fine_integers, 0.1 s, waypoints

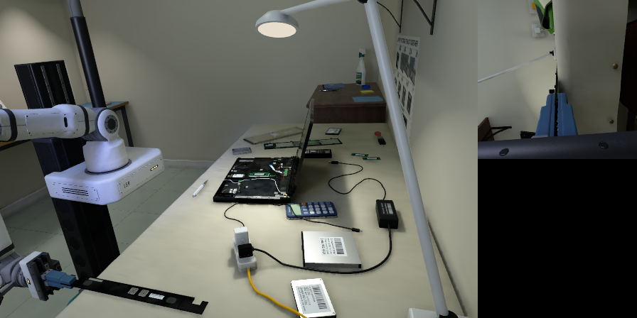R 311 -417 1, 100 7 0, 0 -1 -100, 1. Base. Camera 962 -798 505, -39 85 -35, 92 39 -9
31053,-41749,141,-12503,11487,-11691,76,0,0,0

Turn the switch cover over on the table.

31052,-41747,2394,-12565,11487,-11666,150,-39,4,-1
